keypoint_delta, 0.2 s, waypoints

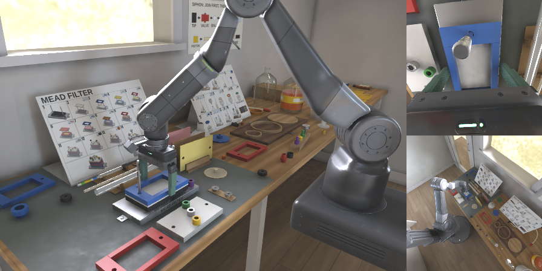R -122 470 814, -1 100 0, -78 0 63, 106. Base. Camera 522, 1 36 93, 100 -3 0

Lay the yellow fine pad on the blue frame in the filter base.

R500485500 B500500500
